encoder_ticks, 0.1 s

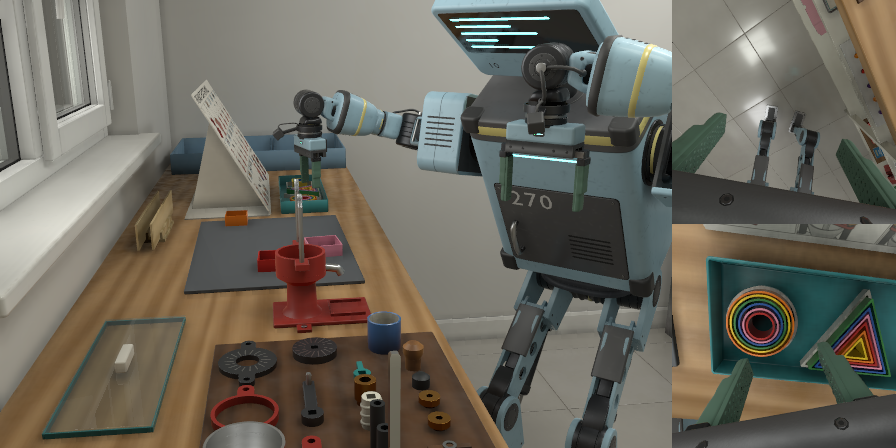R joints -47 44 98 104 84 -107 -9, 87 -695 919, 0 -1 -100, -43 -90 1, 65. L joints 145 30 -85 109 115 -98 82, 421 99 1051, 0 0 -100, 0 -100 0, 110. Torso joints 347. Base. Camera 1476 542 1328, -74 -61 -28, -63 77 -2
1518,2549,3158,3228,3009,828,1951,65,3695,2393,1077,3292,3355,929,2979,110,347,0,0,2048

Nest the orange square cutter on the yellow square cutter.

1489,2543,3158,3279,3045,848,2108,65,3695,2393,1077,3293,3356,929,2979,110,347,0,0,2048
